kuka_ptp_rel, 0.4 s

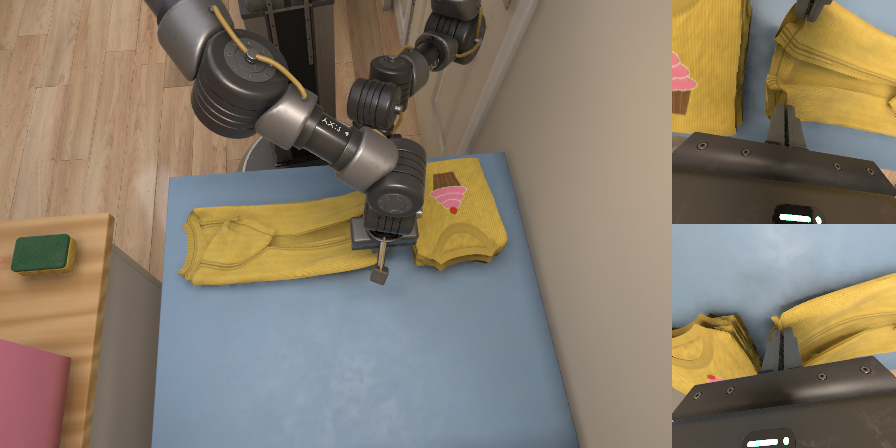R joints 76 -19 -119 45 -65 12 -14, 513 63 838, -9 1 -100, -13 -99 0, 3. L joints 8 11 -49 116 14 -102 28, 392 79 840, 26 -3 -96, -14 -99 0, 2. Torso joints 833. Camera 808 -74 1687, -39 7 -92, 22 98 -1

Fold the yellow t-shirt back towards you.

R: PTP_REL {A1 0.16, A2 -0.08, A3 -0.30, A4 -0.01, A5 0.15, A6 0.36, A7 0.15}
R: GRIP(0.7)
L: PTP_REL {A1 0.02, A2 -0.08, A3 0.07, A4 -0.03, A5 -0.11, A6 -0.07, A7 0.03}
L: GRIP(0.0)
SET_torso({t1 35.7})
